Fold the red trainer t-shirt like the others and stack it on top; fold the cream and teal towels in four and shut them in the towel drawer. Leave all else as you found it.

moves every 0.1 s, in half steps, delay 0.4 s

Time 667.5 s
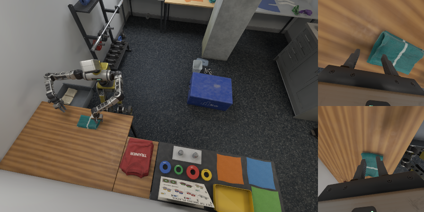C561 R251842422521593470489532594029e207799502 L337867402486599494401486499063e405795441

L494540498
L498540499
L500526500
hold
hold
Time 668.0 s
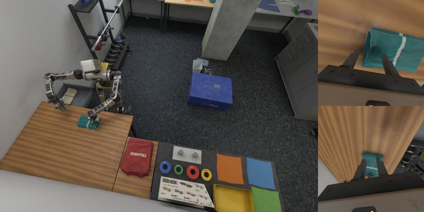C561 R250842422521593470489532594029e207799502 L329874401487599498402488517066e395801440

L500500500
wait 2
L500502500
L500504500
L500506500
hold
L500502500
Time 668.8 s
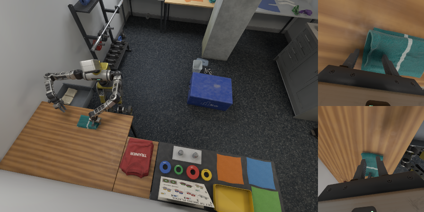C561 R251842422521593470489532594029e207799502 L329880401487599497402488517066e394805440

L500504500
hold
L498504499
L498504499
L500504500
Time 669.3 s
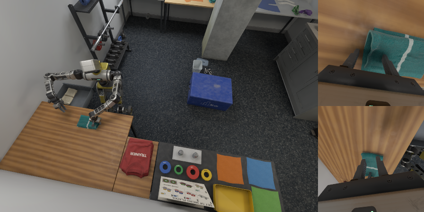C561 R251842422521593470489532594029e207799502 L329881401487599497402488517066e394805440

L500504500
hold
L500504500
L500504500
L500504500
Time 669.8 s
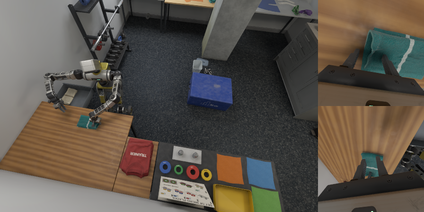C561 R251842422521593470489532594029e207799502 L329882400487599497402488517066e393806440

L500504500
L500504500
L500504500
hold
hold
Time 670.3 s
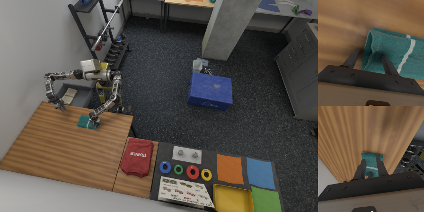C561 R251842422521593470489532594029e207799502 L329882401487599497402487517066e393806440

hold
L500504500
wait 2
L497504501498500499495
L494506501
L494506501500500500494
L494504501
L496506502500500500496
L494506501500500500500
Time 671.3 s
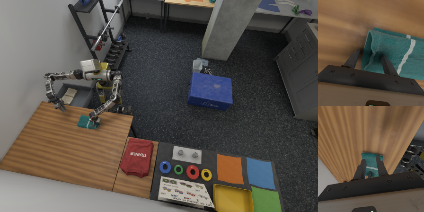C561 R251842422521593470489532594029e207799502 L328883401487599497402487517061e393806440

L494508501500500500495
L492508502
L494506501502500501495
L493506503501500503500
L494508501501500503496
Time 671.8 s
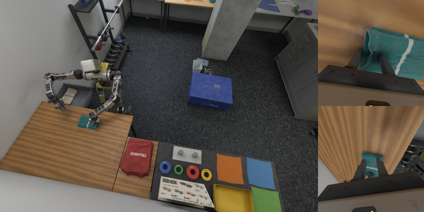C561 R251842422521593470489533594029e207799502 L327883401485599497402486517047e393807440

L493508503501500503500
L494506501501500503495
L493506503502500504500
L494508501502500504494
L494508501501500506500
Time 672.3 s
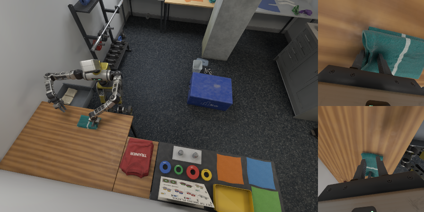C561 R251842422521593470489533594029e207799502 L325883401482598497403483517038e393807440

L496508502501500506495
L493506503503500507500
L494506501503500507495
L493508503502500508500
L493506503502500508495
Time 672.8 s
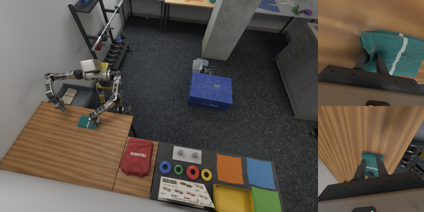C561 R251842422521593470489533594029e207799502 L324883401478597498404479517024e394808440

L493506503501500506500
L496506502501500503494
L496506502
L496508502500500500495
hold
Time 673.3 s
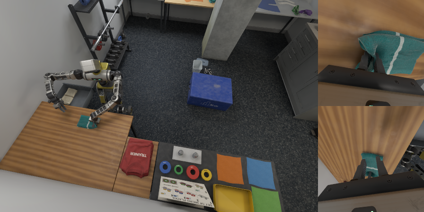C561 R251842422521593470489533594029e207799502 L323882401471596499405472516016e396810440

hold
hold
L497506501501502498495
hold
L499508502
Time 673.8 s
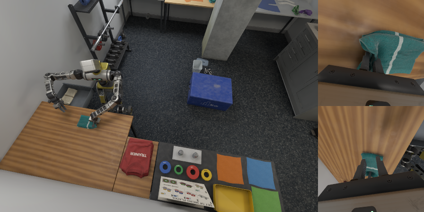C561 R251842422521593470489533594029e207799502 L322882401470595499406471516010e396810440

hold
hold
hold
hold
hold
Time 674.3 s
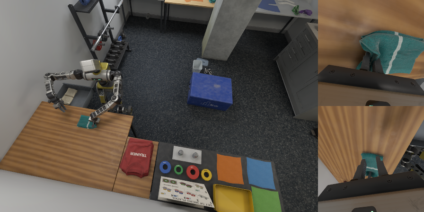C561 R251842422521593470489532594029e207799502 L322882401471596499406471517009e396810440

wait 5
L499506502
L499500502502500501500
L501494503
L501490503
L499486502
L497482501502500501500
L494478501501500503500
L494476501501500503500
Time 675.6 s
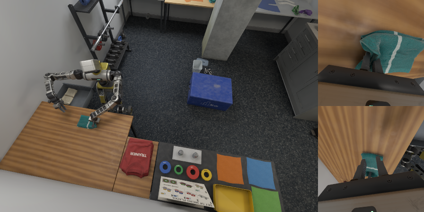C561 R250842422521593470489532594029e207799502 L322881402470595500406471517008e396809440

L494476501501500503500
L494476501502500504500
L494476501501500506500
L493476500
L493476500
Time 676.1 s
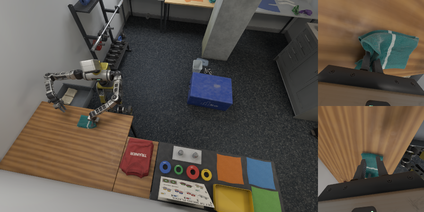C561 R251842422521593470489532594029e207799502 L321875402469595500406469516008e397807440

L493478500499500502500
L492478502498498503500
L493478503
L494478501
L496486499
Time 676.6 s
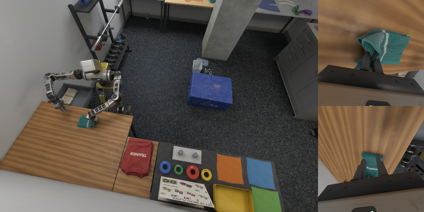C561 R250842422521593470489532594029e207799502 L319869402467594500407467516008e398804440

hold
hold
hold
L500500500499500502500
hold
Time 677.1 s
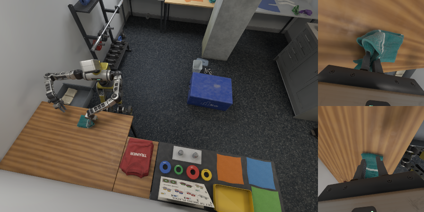C561 R250842422521593470489532594029e207799502 L318865403466594499407466516008e398802440

hold
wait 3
L496486502
L492472502498500499500
L489464502
L489466502497500501500
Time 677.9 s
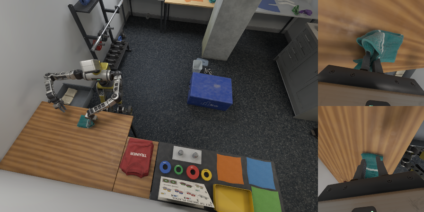C561 R251842422521593470489532594029e207799502 L318865403465594499407466516008e398802440

L490466501497500501500
L490466501497500498500
L489466502497498498500
L489466502
L489466502497500498500
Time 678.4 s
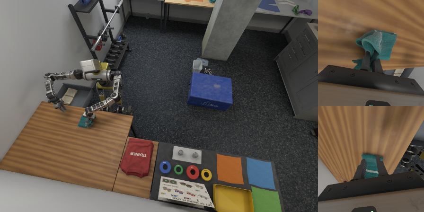C561 R251842422521593470489532594029e207799502 L315856403466594497407467516008e397797440

L487466501495500497500
L486464503495500497500
L486466503496498495500
L486466503496498495500
L486466503496500495500
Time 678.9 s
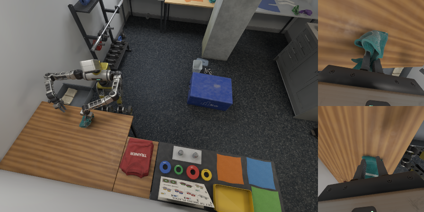C561 R251842422521593470489532594029e207799502 L313848403468595494406470517008e394793440

L487464501496500495500
L487464501496498495500
L490464501494494494500
L493466503494490494500
L496466502497486493500
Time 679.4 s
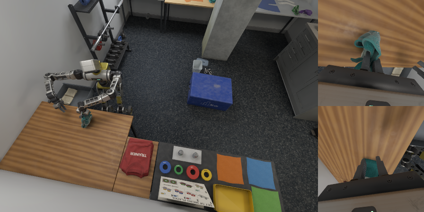C561 R251842422521593470489532594029e207799502 L309838404473596490405475517008e389787441

L497466501497486493500e479468513
L498468499497488493500
R500500500 L501472498496486495500
L502478497497478498500
L506484494497472501500
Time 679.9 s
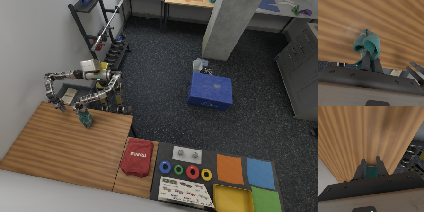C561 R251842422521593470489532594029e207799502 L307828405480597484402481509008e383778444

L510488492498468503500
L511492491498466506500
L511492491498468506500
L511492491497468505500
L511492491497468505500
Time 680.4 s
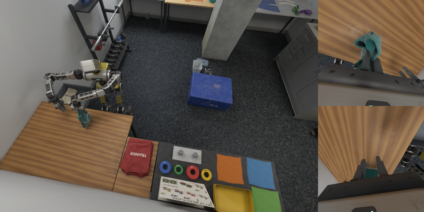C561 R250842422521593470489532594029e207799502 L307823404485597479402483491007e381774446

L510492492498468506500
L512492493498468506500
L512492493499466504500
L513492492499466504500
L511492491497468505500
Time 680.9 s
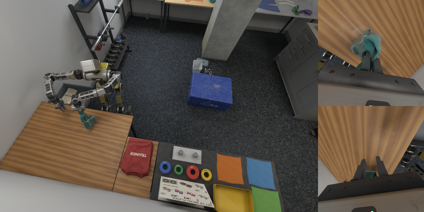C561 R251842422521593470489532594029e207799502 L311821401488595472411477460007e383771447

L513492492497468505500
L512492493498468506500
L513492492498468506500
L513492492498468503500
L513492492498466503500
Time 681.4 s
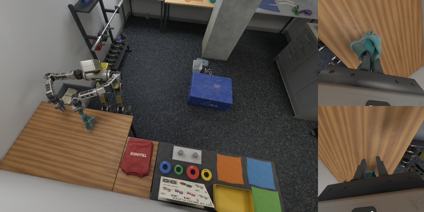C561 R251842422521593470489532594029e207799502 L314818399493594467428472436007e383769448

L513492492498466506500
L513494492498468506500
L516496491498468506500
L518498491498468503500
L519498489498468503500
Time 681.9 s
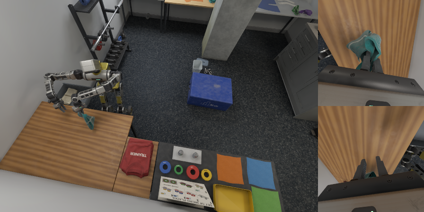C561 R250842422521593470489532594029e207799502 L317816397499593464452468418007e383767449

L518498491498468506500e497492505
L518498491498468506500
L518498491497468505500
L518498491497468505500
L518498491498466506500
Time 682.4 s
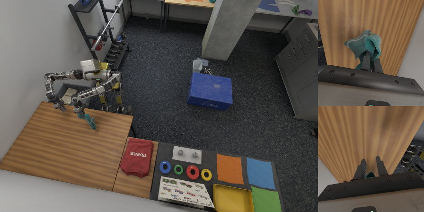C561 R251843422521593470489532594029e207800502 L322816394505593463479465409007e382765450

L518498491499466504500
L518500491498468503500
L517500490497468505500
L518498491498468506500
L517498492498468506500
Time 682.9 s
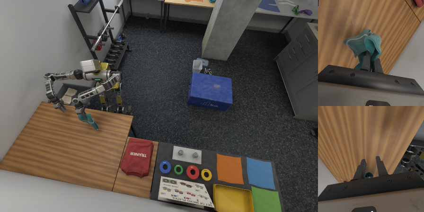C561 R251842422521593470489532594029e207800502 L327815391512593464509463408007e381765450

L517498492497468505500
L517498492498468503500
L517500492499468504500
L516500491498470506500
L512498493498480503500
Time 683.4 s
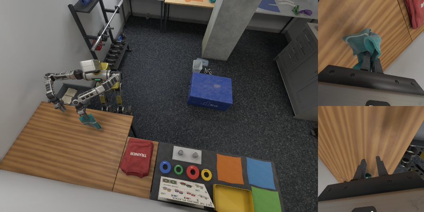C561 R251842422521593470489532594029e207800502 L331815389517593466535462414007e380765450

hold
hold
hold
hold
hold
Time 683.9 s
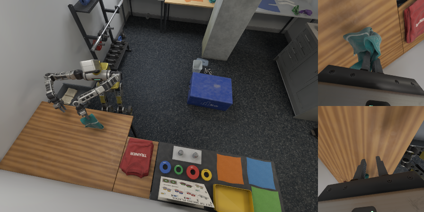C561 R251842422521593470489532594029e207800502 L335815387522593470555463425007e379766450

hold
hold
hold
hold
hold
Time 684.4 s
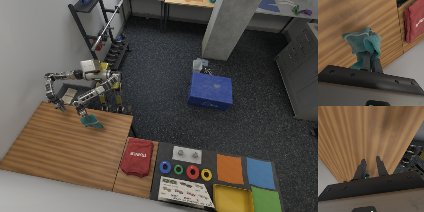C561 R251842422521593470489532594029e207800502 L335815387522593469555463425007e379766450

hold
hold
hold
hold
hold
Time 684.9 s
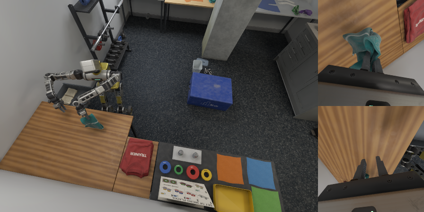C561 R251842422521593470489532594029e207800502 L335815387522593469555463425007e379766450

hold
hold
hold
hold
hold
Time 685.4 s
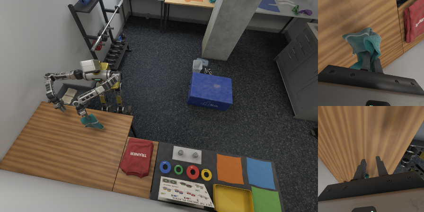C561 R251842422521593470489532594029e207800502 L335815387522593469555463425007e379766450

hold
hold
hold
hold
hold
